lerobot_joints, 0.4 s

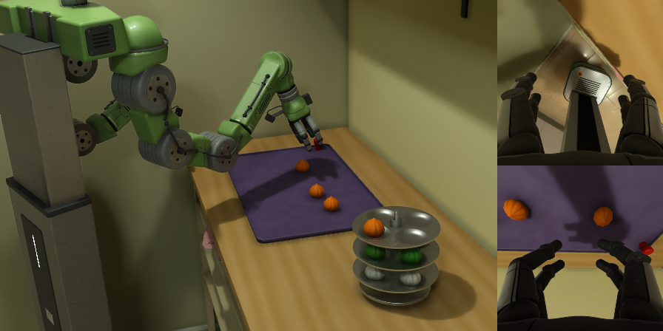R joints -8 15 40 76 108 146 57, 618 -173 971, 34 -16 -93, 41 91 -1, 53, tips 18 -34 147, 18 34 146, -18 34 146, -18 -34 147. L joints -1 -57 88 87 107 162 -144, 344 193 901, 0 0 -100, 31 -95 0, 126, tips 18 74 147, 18 -74 147, -18 -74 147, -18 74 147. Torso joints 675. Base. Camera -632 -1531 1663, 55 74 -38, 78 -62 -6
{"right_j1.pos": -8.1, "right_j2.pos": 15.0, "right_j3.pos": 40.1, "right_j4.pos": 76.0, "right_j5.pos": 108.4, "right_j6.pos": 146.3, "right_j7.pos": 56.7, "right_grip.pos": 42, "right_thumb_x.pos": 18.3, "right_thumb_y.pos": -34.5, "right_thumb_z.pos": 146.6, "right_index_x.pos": 18.4, "right_index_y.pos": 34.3, "right_index_z.pos": 146.3, "right_middle_x.pos": -18.4, "right_middle_y.pos": 33.9, "right_middle_z.pos": 146.1, "right_ring_x.pos": -18.4, "right_ring_y.pos": -34.4, "right_ring_z.pos": 146.6, "left_j1.pos": -1.0, "left_j2.pos": -57.2, "left_j3.pos": 88.0, "left_j4.pos": 86.8, "left_j5.pos": 107.3, "left_j6.pos": 162.2, "left_j7.pos": -143.9, "left_grip.pos": 100, "left_thumb_x.pos": 18.4, "left_thumb_y.pos": 74.0, "left_thumb_z.pos": 146.6, "left_index_x.pos": 18.4, "left_index_y.pos": -74.1, "left_index_z.pos": 146.5, "left_middle_x.pos": -18.4, "left_middle_y.pos": -74.1, "left_middle_z.pos": 146.5, "left_ring_x.pos": -18.4, "left_ring_y.pos": 74.1, "left_ring_z.pos": 146.5, "t1.pos": 674.8, "forward.pos": 0.0, "left.pos": 0.0, "turn_left.pos": 0.0}

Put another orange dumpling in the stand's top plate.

{"right_j1.pos": -12.8, "right_j2.pos": 22.1, "right_j3.pos": 27.8, "right_j4.pos": 74.5, "right_j5.pos": 116.6, "right_j6.pos": 134.2, "right_j7.pos": 71.2, "right_grip.pos": 42, "right_thumb_x.pos": 18.3, "right_thumb_y.pos": -35.0, "right_thumb_z.pos": 146.6, "right_index_x.pos": 18.4, "right_index_y.pos": 34.7, "right_index_z.pos": 146.3, "right_middle_x.pos": -18.4, "right_middle_y.pos": 34.2, "right_middle_z.pos": 146.1, "right_ring_x.pos": -18.4, "right_ring_y.pos": -34.3, "right_ring_z.pos": 146.6, "left_j1.pos": -1.0, "left_j2.pos": -57.3, "left_j3.pos": 88.0, "left_j4.pos": 86.9, "left_j5.pos": 107.3, "left_j6.pos": 162.3, "left_j7.pos": -143.9, "left_grip.pos": 100, "left_thumb_x.pos": 18.4, "left_thumb_y.pos": 74.0, "left_thumb_z.pos": 146.6, "left_index_x.pos": 18.4, "left_index_y.pos": -74.1, "left_index_z.pos": 146.5, "left_middle_x.pos": -18.4, "left_middle_y.pos": -74.1, "left_middle_z.pos": 146.5, "left_ring_x.pos": -18.4, "left_ring_y.pos": 74.1, "left_ring_z.pos": 146.5, "t1.pos": 674.8, "forward.pos": 0.0, "left.pos": 0.0, "turn_left.pos": 0.0}
